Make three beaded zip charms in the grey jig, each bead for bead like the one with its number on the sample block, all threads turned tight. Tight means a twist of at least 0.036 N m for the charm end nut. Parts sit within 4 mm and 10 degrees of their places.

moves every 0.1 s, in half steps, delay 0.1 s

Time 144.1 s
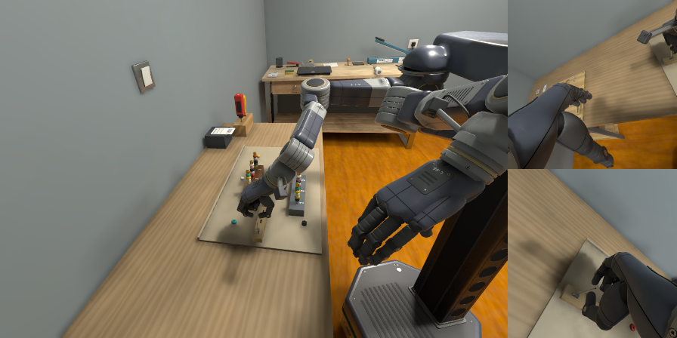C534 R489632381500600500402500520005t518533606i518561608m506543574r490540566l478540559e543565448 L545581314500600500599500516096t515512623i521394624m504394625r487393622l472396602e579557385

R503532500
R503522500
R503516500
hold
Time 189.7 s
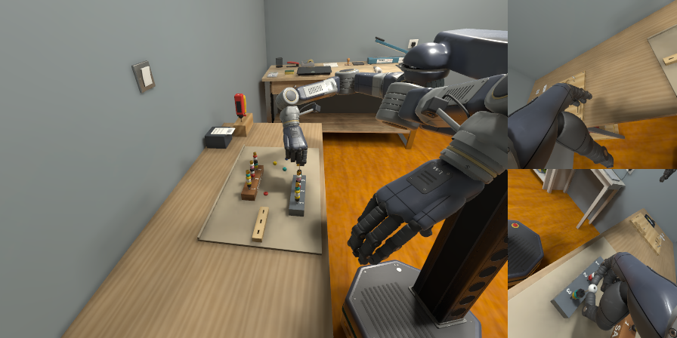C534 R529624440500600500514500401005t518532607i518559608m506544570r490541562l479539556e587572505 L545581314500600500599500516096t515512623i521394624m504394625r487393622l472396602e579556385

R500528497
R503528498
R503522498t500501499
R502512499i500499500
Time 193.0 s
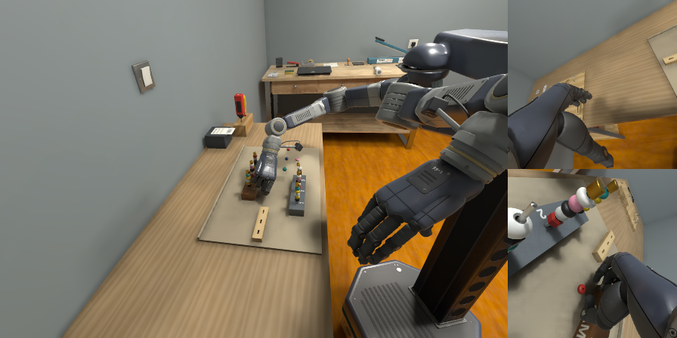C534 R495645430466594501497500400012t518527607i517566608m506544574r490541566l478539560e576586495 L545581315500600500599500516096t515512623i521394624m504394625r487393622l472396602e579556385

hold
R503512498
R503526498
R503526498
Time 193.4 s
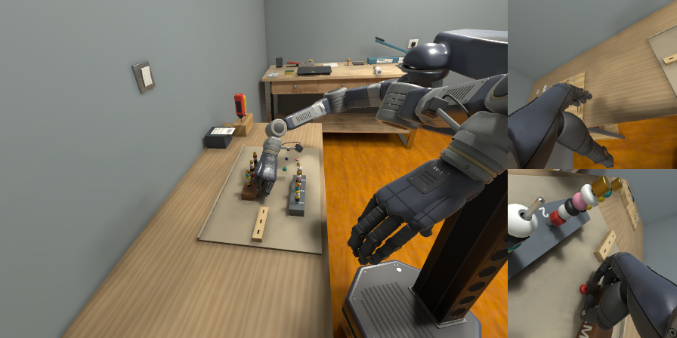C534 R495647430466594501497500400012t518527607i517566608m506544574r490541566l478539560e576587495 L545581314500600500599500516096t515512623i521394624m504394625r487393622l472396602e579556385

R502518499
R502510499
hold
hold
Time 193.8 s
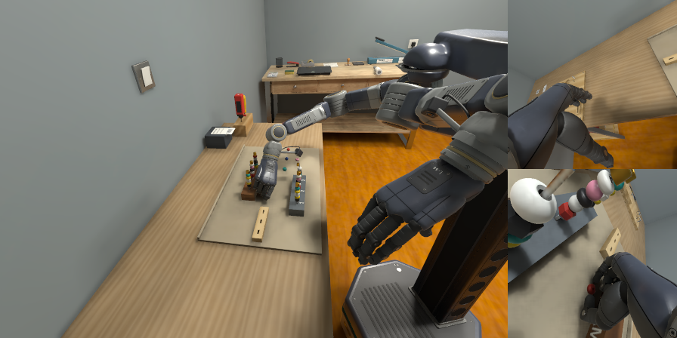C534 R495651430466594501497500400012t518527607i517566608m506544574r490541566l478539560e576590494 L545581314500600500599500516096t515512623i521394624m504394625r487393622l472396602e579556385

Rt500505500i501496500
Ri501495500
hold
Rt500502500i500495500
Ri500495500
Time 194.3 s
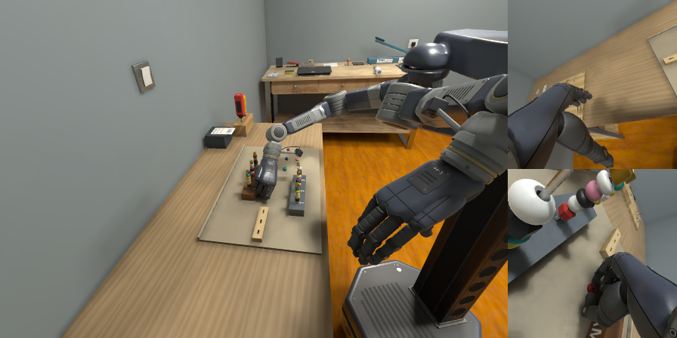C534 R495651430466594501497500400007t518531607i518563608m506544574r490541566l478539560e576590493 L545581314500600500599500516096t515512623i521394624m504394625r487393622l472396602e579556385

Rt500502500
Rt500499499i500499499
Ri500499499m500500498r500500498l501500498
Rt500501499i500497499m500500497r500500497
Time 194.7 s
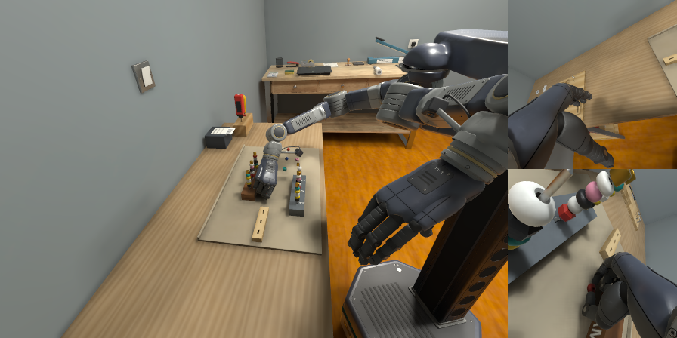C534 R495651430466594501497500400005t517532607i518561608m506544574r490541566l478539560e576590493 L545581314500600500599500516096t515512623i521394624m504394625r487393622l472396602e580556385

Rm500500497l500500497
Rm500500497r500500498
hold
hold
R504478502500502500500e499480508
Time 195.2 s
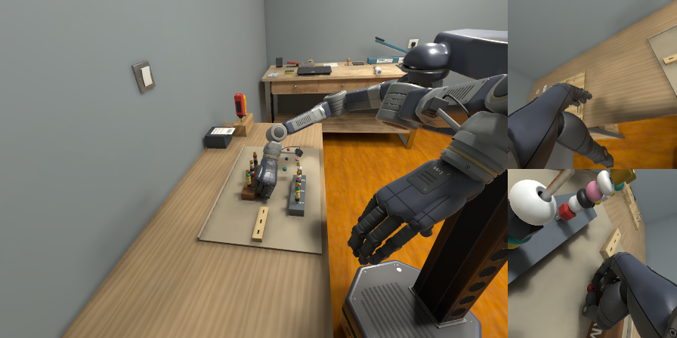C534 R495651430466594501497500400005t517532606i518560608m506544570r490541562l478539556e576590493 L545581314500600500599500516096t515512623i521394624m504394625r487393622l472396602e580556385

R510452503500508500500r500500499
R527428507501518502500
R550418511501528502500
R566426516500534500500e554434547
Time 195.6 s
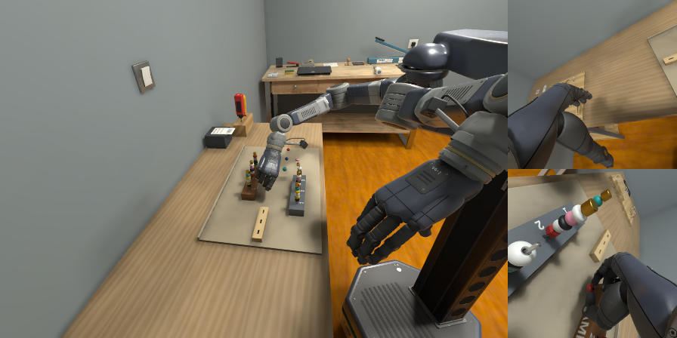C534 R499640432466594505487500401005t517532607i518560608m506544569r490541562l478539556e579583498 L545581315500600500599500516096t515512623i521394624m504394625r487393622l472396602e579556385

R576440519499536498500
R581448520499536498500
R582454522500534500500
R576464519500530500500e568458522
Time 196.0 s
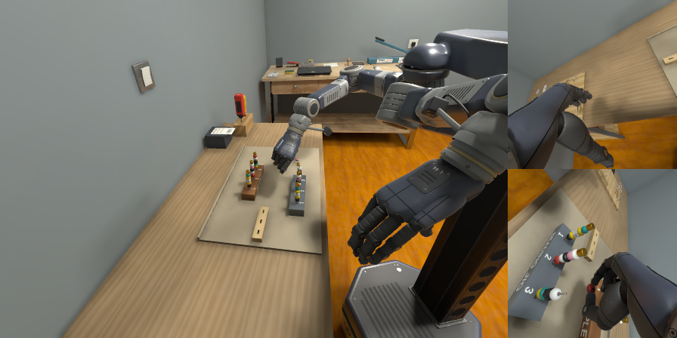C534 R516626437468594513461500408005t517532607i518560608m506544569r490541561l478539556e593570508 L545581315500600500599500516096t515512623i521394624m504394625r487393622l472396602e579556385

R566474516499522498500
R544492510499512498500
R522506504500506500500
R509508499
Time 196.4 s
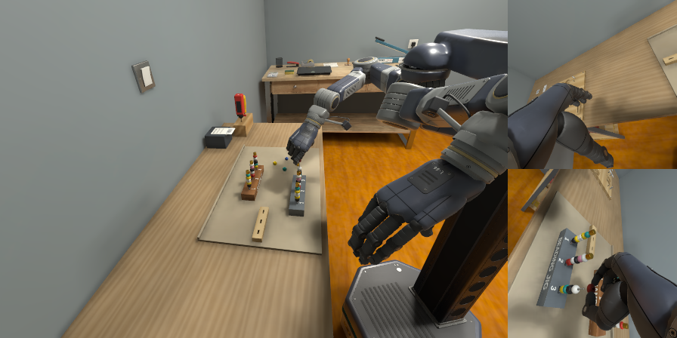C534 R528623441470594517448499414005t517532607i518560608m506544569r490541561l478539556e606564512 L545581314500600500599500516096t515512623i521394624m504394625r487393622l472396602e579556385

hold
R502498499
R502498499502500499500
hold
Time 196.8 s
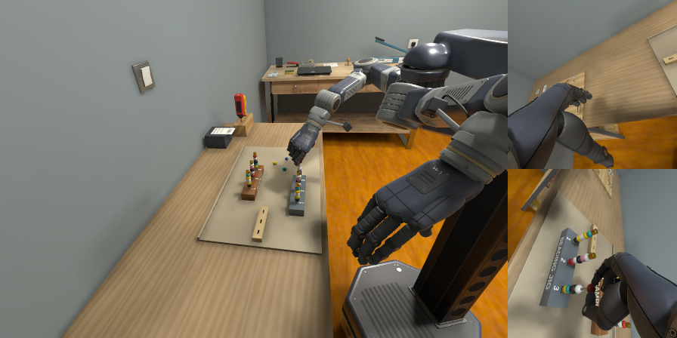C534 R528623441471594518448500415005t517532607i518560608m506544569r490541561l478539556e607565512 L545581314500600500599500516096t515512623i521394624m504394625r487393622l472396602e579556385

hold
R503504498
R502508496
R502512496
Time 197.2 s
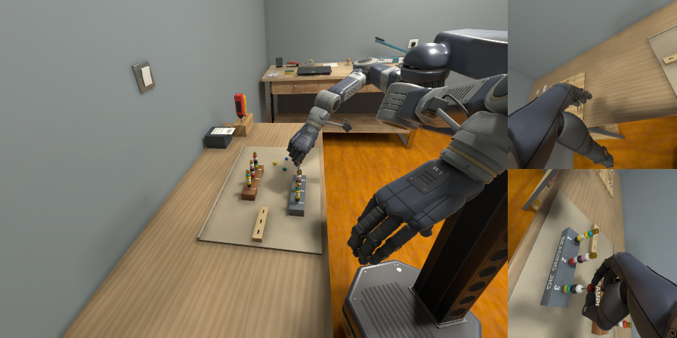C534 R528624441471594518448500415005t517532607i518560608m506544569r490541561l478539556e607565512 L545581314500600500599500516096t515512623i521394624m504394625r487393622l472396602e579556385

R502514499
R502514499
R502512499i500498499
Rt500501500i500499500
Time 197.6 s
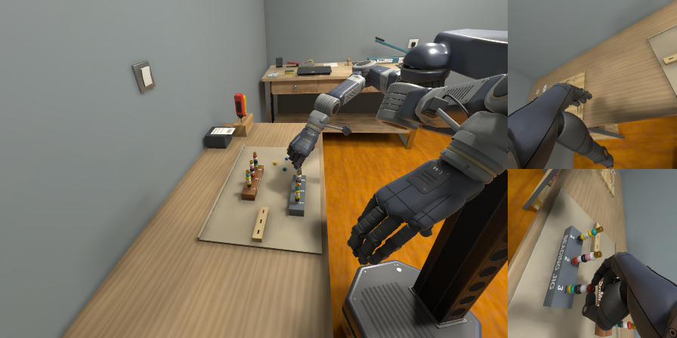C534 R528627440471594518448500415004t517532607i518560608m506544569r490541561l478539556e606567511 L545581314500600500599500516096t515512623i521394624m504394625r487393622l472396602e579556385

R503502498t500499500i500501500
Rt500497500i500502500
Rt500496500i500504499
Rt500496500i500504500
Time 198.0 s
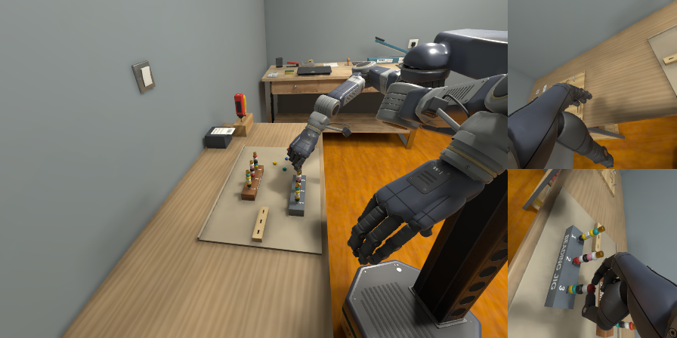C534 R528628440471594518448500415007t517530607i518561608m506544569r490541561l478539556e606568511 L545581314500600500599500516096t515512623i521394624m504394625r487393622l472396602e579556385

R502498499t500498500i499504500m500500502r500500502l500500501
Rm500500503l500500502
Rm500500504
Rr500500502l500500502
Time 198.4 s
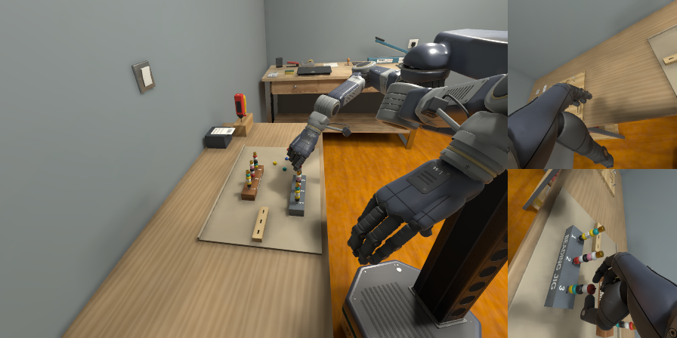C534 R528628440471594518448500415012t517528607i517566608m506543572r490540563l478539557e606568511 L545581314500600500599500516096t515512623i521394624m504394625r487393622l472396602e579556385

hold
Rm500500501r500500502l501500501
hold
R502496499t500501500i500499500
R503482500t500503499i500497499m500500499
R502468503499500498500t500501500i500499500m500500501
R506470518496502495500t500503499i500497499m500500499
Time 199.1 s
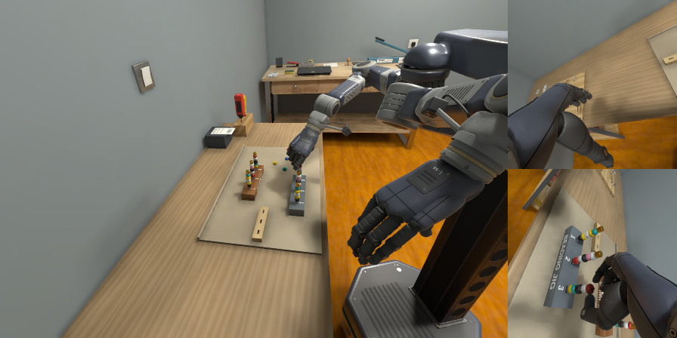C534 R528627441471594518448500415011t517528606i517565608m506543574r490540566l479539559e607567511 L545581315500600500599500516096t515512623i521394624m504394625r487393622l472396602e579556385

R507482537495504494500t500500501i500499500m500500501
R509506560493508490500t500500501i500499500e548498505
R511528576489510485500t500499500i500501500e551512502
R512538585487510482500
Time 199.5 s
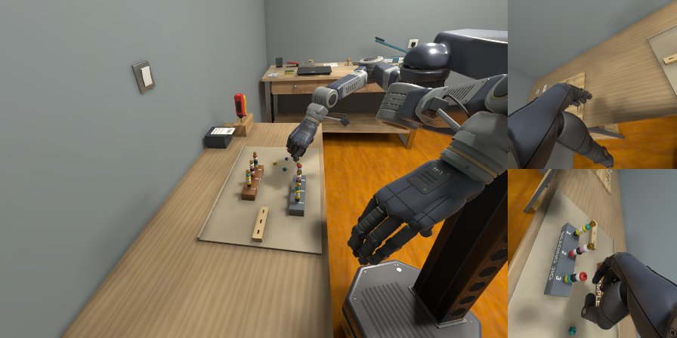C534 R529623447475596516446500416008t517530607i518564608m506543574r490540566l479539559e614564512 L545581314500600500599500516096t515512623i521394624m504394625r487393622l472396602e579556385

R512538585486512481500
R512540585486512481500
R512542581487510482500e518534494
R509548560491508487500e506528495
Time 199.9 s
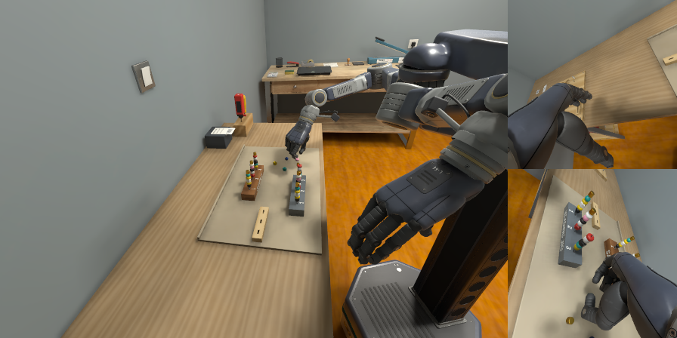C534 R532633468492599506437500422010t517529606i518565608m506543574r490540566l479539559e623572512 L545581315500600500599500516096t515512623i521394624m504394625r487393622l472396602e579556385

R505554538493506490500e496530495
R504544519496504495500e494528495
R504528505499502498500e498516497
R502512499
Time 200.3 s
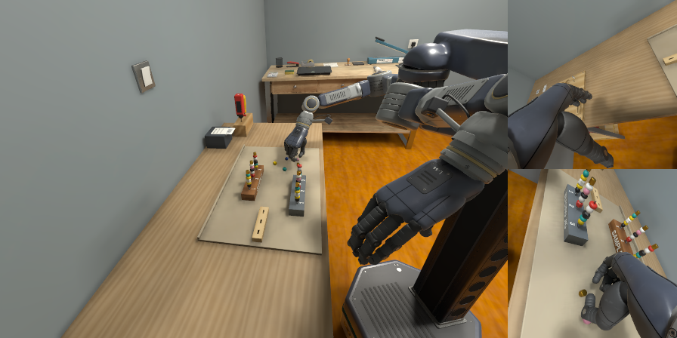C534 R534644477500600500434500425010t517529606i518565608m506543574r490540566l479539559e624578510 L545581315500600500599500516096t515512623i521394624m504394625r487393622l472396602e579556385

hold
hold
hold
R502512499
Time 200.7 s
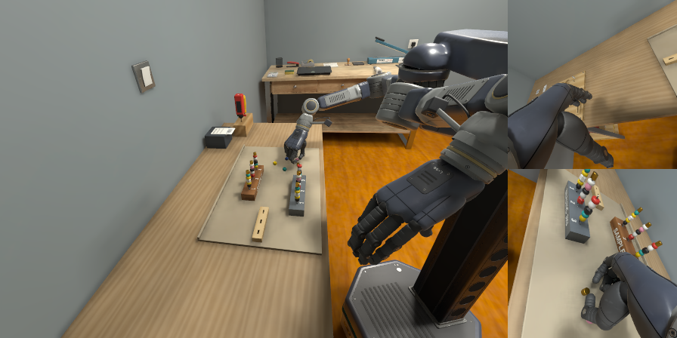C534 R534646478500600500434500425010t517529606i518565608m506543574r490540566l479539559e623579510 L545581314500600500599500516096t515512623i521394624m504394625r487393622l472396602e579556385

R503526498
R503526498
R502518499
R502510499
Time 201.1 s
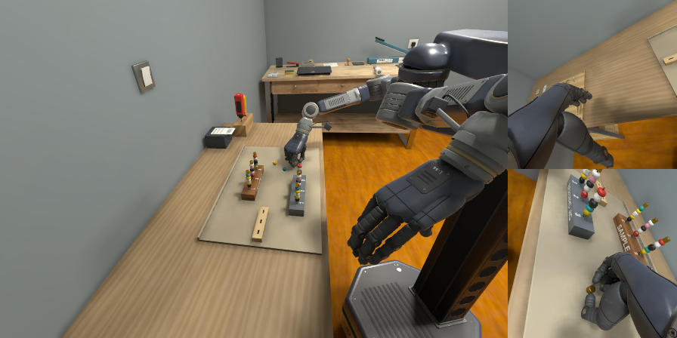C534 R534651478500600500434500425010t517529606i518565608m506543574r490540566l479539559e623582509 L545581315500600500599500516096t515512623i521394624m504394625r487393622l472396602e579556385

hold
hold
Rt500504500i500496500
Rt500505500
Ri500495500
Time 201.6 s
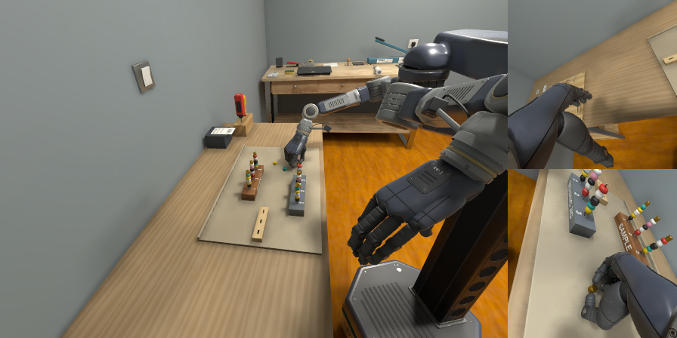C534 R534652477500600500434500425007t517531606i518563607m506543574r490540566l479539559e623583509 L545581314500600500599500516096t515512623i521394624m504394625r487393622l472396602e579556385

Ri500495500
hold
Rt500499500i500499500
Rt500499499i500499499m500500499r500500499l500500499
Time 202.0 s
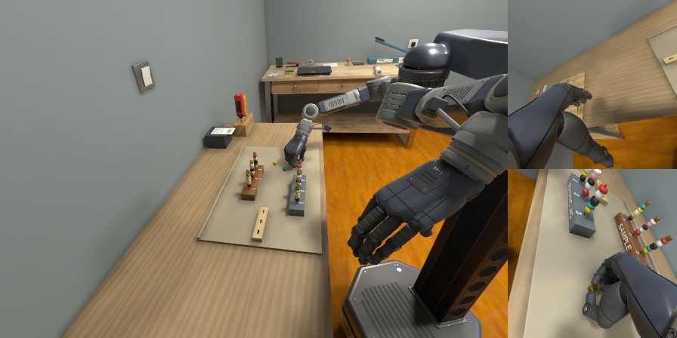C534 R534651477500600500434500425003t517534607i518559608m506543574r490540566l479539559e623583509 L545581314500600500599500516096t515512623i521394624m504394625r487393622l472396602e579556385

Rm500500497r500500498l500500498
Rt500501499i500497499r500500497
Rm500500497l500500498
Ri500498500
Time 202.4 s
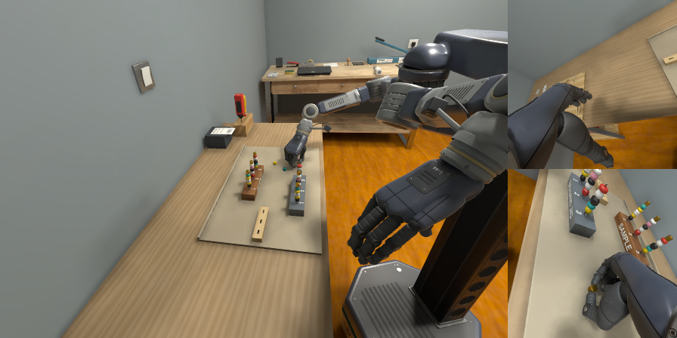C534 R534652478500600500434500425003t517533606i518559607m506543572r491540564l479539558e623583509 L545581315500600500599500516096t515512623i521394624m504394625r487393622l472396602e579556385

Rt500501500m500500498r499501499
hold
R503496498l500501499
R502476496
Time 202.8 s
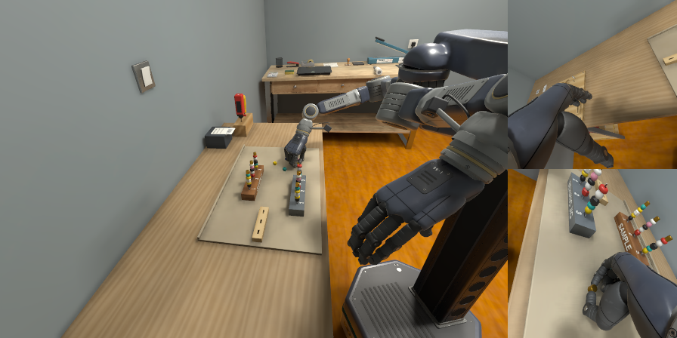C534 R534651478500600500434500425002t517533606i518558608m506543569r490541562l479539556e623583509 L545581314500600500599500516096t515512623i521394624m504394625r487393622l472396602e579556385

R500452490e499470508
R499430471e493456510
R497420448e485450511
R493426426e471454508
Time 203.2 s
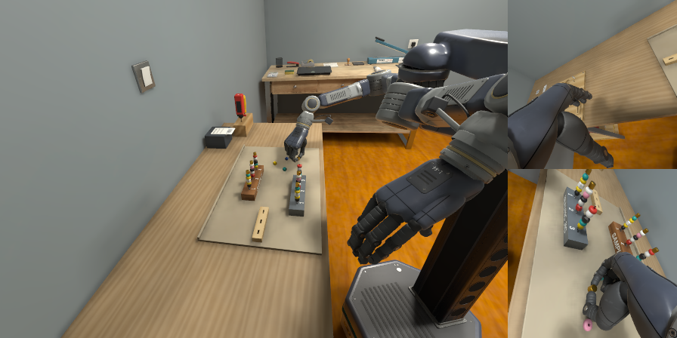C534 R533640473500600500434500425002t517534606i518558608m506543569r490541562l478540556e623577511 L545580315500600500599500516096t515512623i521394624m504394625r487393622l472396602e579556385

R490438411e458458506
R489448407e448458503
R491454405e440460499
R492464414e442466498
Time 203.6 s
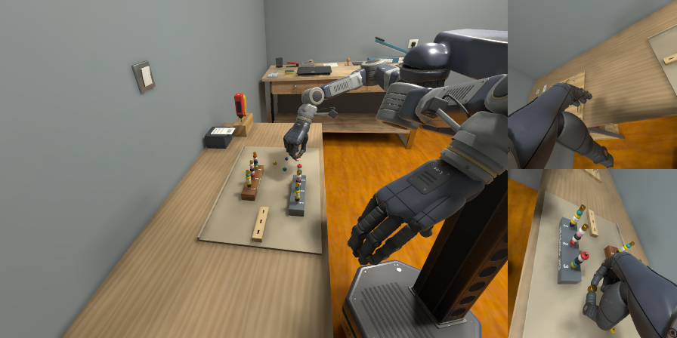C534 R531628457500600500434500425002t517534606i518558608m506543569r490541562l478540556e615566512 L545581314500600500599500516096t515512623i521394624m504394625r487393622l472396602e579556385

R494476428e449474495
R496492454t500502499i500497499
R500506476
R500508490
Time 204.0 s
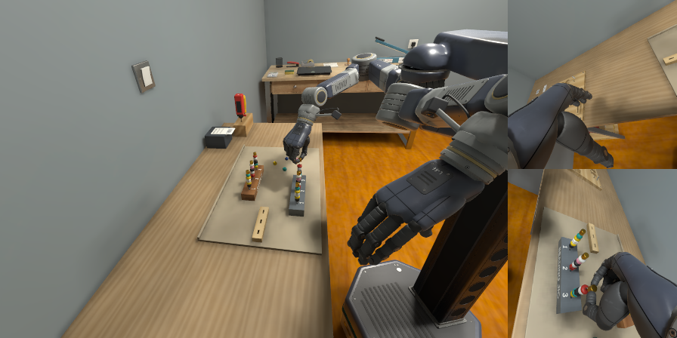C534 R529623441500600500434500425002t517534606i518558608m506543569r490541562l478540556e604560511 L545581314500600500599500516096t515512623i521394624m504394625r487393622l472396602e579556385

R502502496
hold
hold
R502502499
R500506497
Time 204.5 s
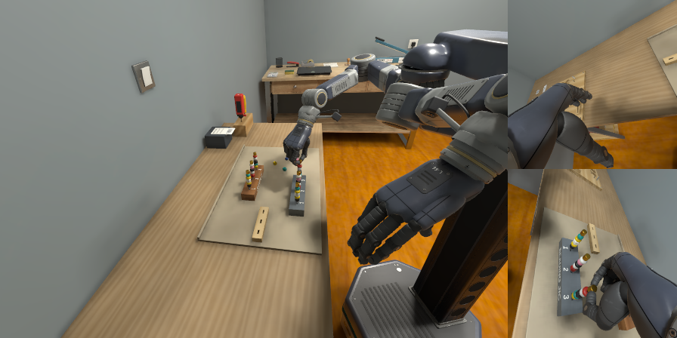C534 R529624440500600500434500425002t517534606i518558608m506543569r490541562l478540556e603561511 L545581315500600500599500516096t515512623i521394624m504394625r487393622l472396602e579556385

R500508497
R502508499
hold
hold
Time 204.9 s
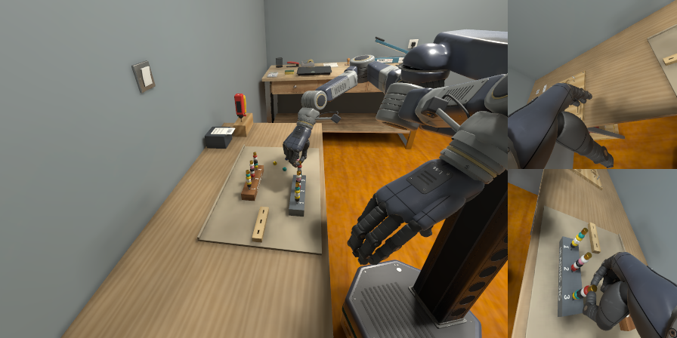C534 R529626440500600500434500425002t517534606i518558608m506543569r490541562l478540556e603562511 L545581314500600500599500516096t515512623i521394624m504394625r487393622l472396602e579556385

hold
Rt500501500i500499499
Rt500500499i500499500
Rt500498500i500502500
Rt500497501i500503500
Rt500495502i500504500
Rt500495501i499506500m500500501r500500501l500500501
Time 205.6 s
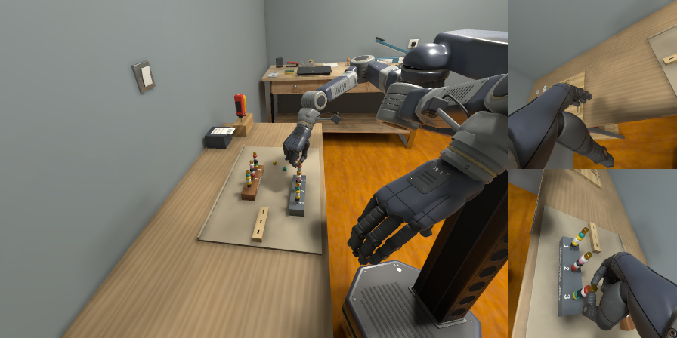C534 R529626440500600500434500425005t517532606i518560608m506543569r490541562l478540556e603562511 L545581314500600500599500516096t515512623i521394624m504394625r487393622l472396602e579556385

Rt500497499i499505500m500500503r500500502l500500502
Rm500500504
Rr500500502
Rl500500501
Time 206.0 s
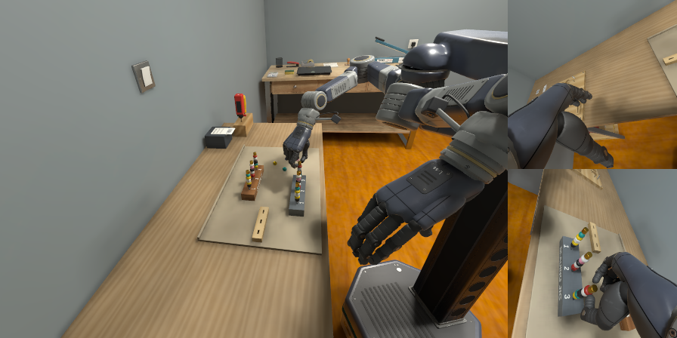C534 R529626440500600500434500425012t517527606i517566608m506543572r490541563l478540557e603562511 L545581314500600500599500516096t515512623i521394624m504394625r487393622l472396602e579556385

Rm500501501
Rr500499501
Rm500500501
Rr500499501l501499501
hold
R502496499 L503496498
R502484499e497484500 L503486498e499488498
R502470499e497468500 L502472499e499474498
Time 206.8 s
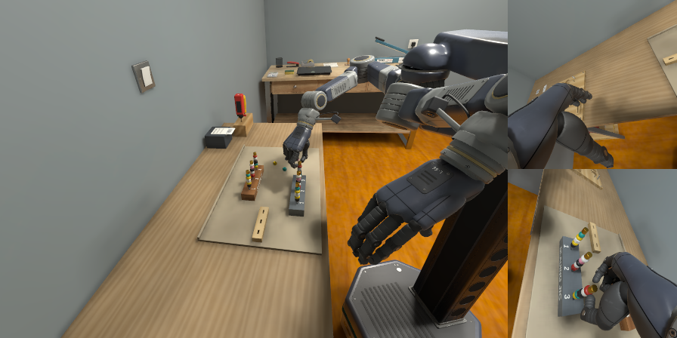C534 R529626440500600500434500425012t517527606i517566608m506543574r490540566l479539559e603562511 L545580314500600500599500516096t515512623i521394624m504394625r487393622l472396602e579556385

R503458498e497458500 L503458498e499460498
R503450498e497456500 L503450498e499454498
R503444498e499452498 L503444498e499452498
R503454498e497460500 L502454499e500458500
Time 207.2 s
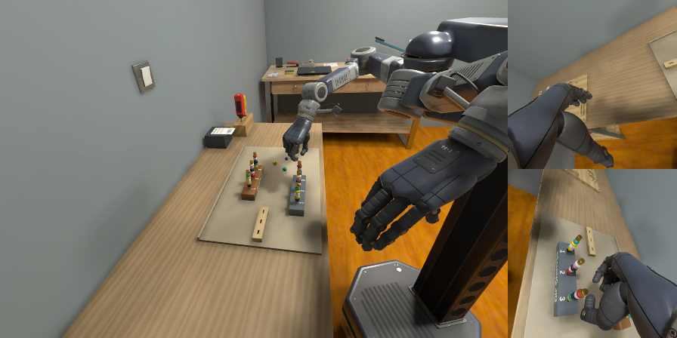C534 R529617440500600500434500425012t517527606i517566608m506543574r490540566l479539559e603553511 L545571314500600500599500516096t515512623i521394624m504394625r487393622l472396602e579547385

R502458499e497462500 L502460499e500462500
R502456499e497460500 L503458498e500460500
R502462499e497464500 L503462498e500464500
R503466498e497468500 L503468498e500466500
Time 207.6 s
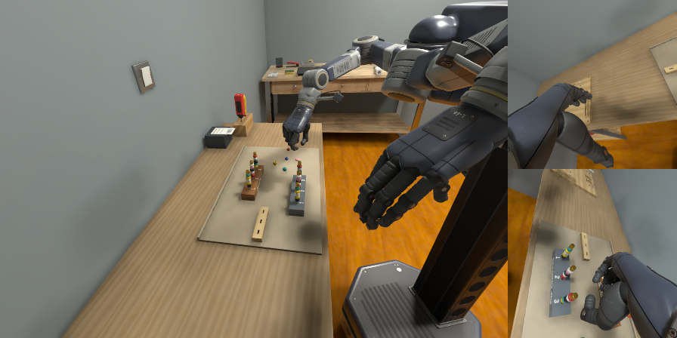C534 R529607440500600500434500425012t517527606i517566608m506543574r490540566l479539559e603543511 L545561315500600500599500516096t515512623i521394624m504394625r487393622l472396602e579538384

R503460498e497462500 L503462498e500462500
R503460498e497460500 L503460498e500460500
R502466499e497464500 L502468499e501464502
R502480499e496474501 L502482499e502478503
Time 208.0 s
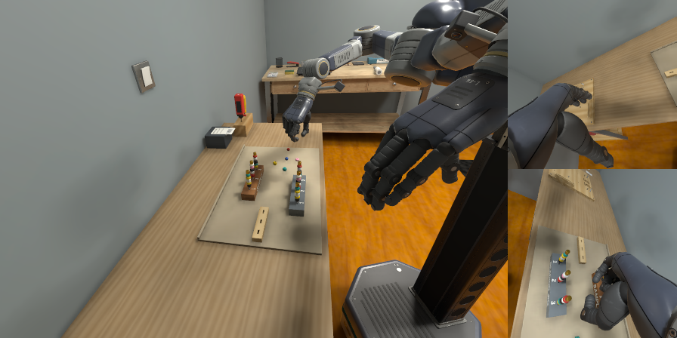C534 R529599440500600500434500425012t517527606i517566608m506543574r490540566l479539559e603535511 L545553314500600500599500516096t515512623i521394624m504394625r487393622l472396602e579529385

Re498492501
hold
hold
hold
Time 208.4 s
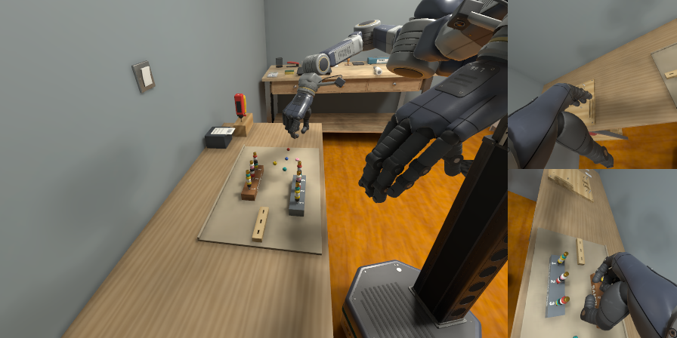C534 R529597440500600500434500425012t517527606i517566608m506543574r490540566l479539559e603532511 L545551315500600500599500516096t515512623i521394624m504394625r487393622l472396602e579526385

hold
Rt500500501i500501501
Rt501496507i499508509m499501509
Rt501481517i500521516m498510530
Rt501471517i504533515m499538547
Rt498467509i506527507m500553540
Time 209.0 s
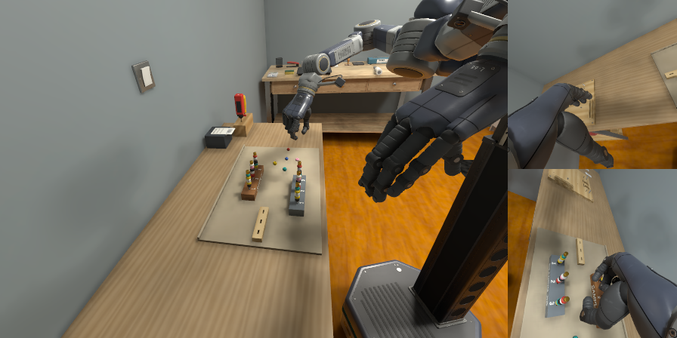C534 R529596440500600500434500425017t518525611i517571614m506543580r490540566l479539559e603532511 L545551315500600500599500516096t515512623i521394624m504394625r487393622l472396602e579526385

Ri506514500m502545520
Rt497489498i504506498m502528502
Rm501515499
hold
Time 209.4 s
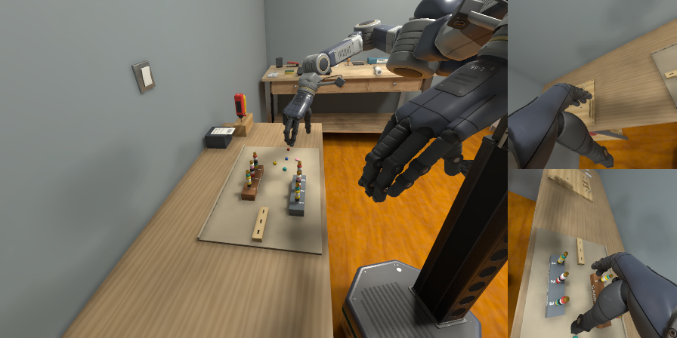C534 R529596440500600500434500425095t516490624i523602626m506598626r490540566l479539559e603532511 L545551315500600500599500516096t515512623i521394624m504394625r487393622l472396602e579526385

hold
hold
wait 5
R504518499500494500500t500511501i500496500m500494500
R507540500500484500500t500517501i500490500m500488500
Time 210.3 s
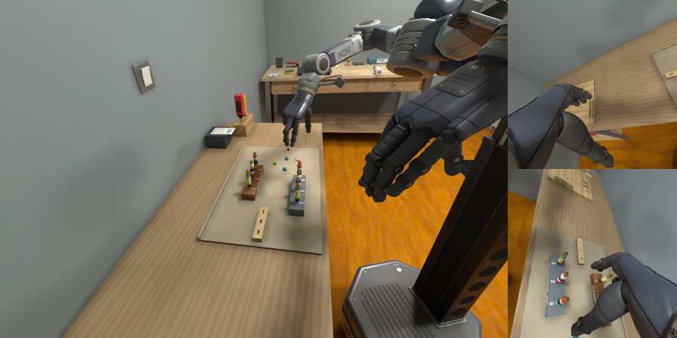C534 R529596440500600500434500425096t515488623i524602626m506606625r490540566l479539559e603532511 L545551315500600500599500516096t515512623i521394624m504394625r487393622l472396602e579526385

R507556500500474500500t500515501m500488500
R504566499502470499500t500513500m500488500e484552492
R504572499502474499500t500514500i500493499m500488500e483548490
R505570496500482500500t500514500i500490500m500488500e487546489
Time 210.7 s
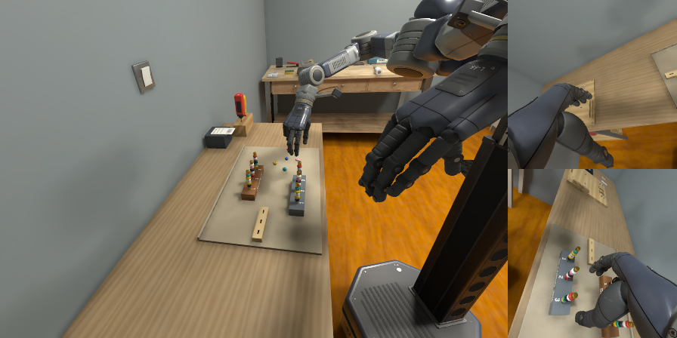C534 R530608440500600500447500415072t515506624i524592626m506593625r490540566l479539559e601542510 L545551315500600500599500516096t515512623i521394624m504394625r487393622l472396602e579526385

R503554498t500512500i500489500m500488500
R502534499501498502500t500510500i500489500m500488500
R503514500t500508500i500489500m500488500
R503502498t500508500i500488500m500488500
